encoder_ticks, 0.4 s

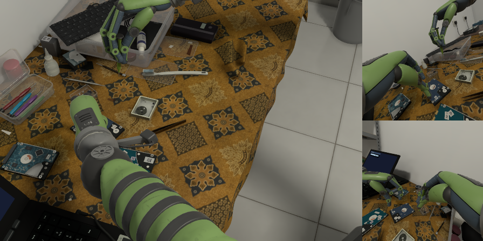R joints 20 66 54 61 -31 23 -15, 885 -52 879, 17 54 -82, 84 35 41, 0, tips 14 37 146, 23 46 143, 6 51 145. L joints 19 63 36 67 25 13 -80, 889 83 808, 33 -41 -85, -70 50 -51, 23, tips 16 -10 146, 15 -62 144, 6 -35 81. Torso joints 312. Camera 531 489 1453, 24 -58 -78, -92 -38 0
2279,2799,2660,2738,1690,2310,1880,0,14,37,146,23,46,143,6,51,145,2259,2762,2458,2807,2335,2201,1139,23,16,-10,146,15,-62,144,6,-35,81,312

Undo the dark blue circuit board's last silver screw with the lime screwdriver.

2186,2881,2655,2572,1687,2350,1854,0,16,55,144,21,39,140,6,38,138,2235,2751,2390,2806,2486,2154,1380,0,15,-17,146,15,-53,144,7,-33,80,312
